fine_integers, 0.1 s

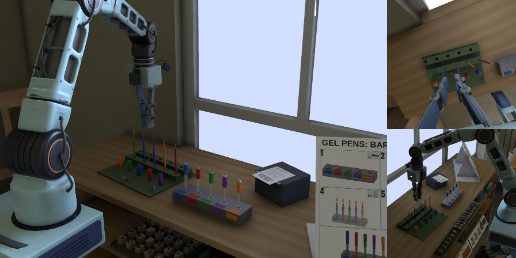R 533 124 179, 0 0 -100, -15 -99 0, 18. Camera -509 -759 644, 78 52 -34, 56 -83 -1
53324,12366,17873,31298,-2370,-20,1806

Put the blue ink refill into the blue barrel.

53967,14681,17073,31358,-2363,44,1806
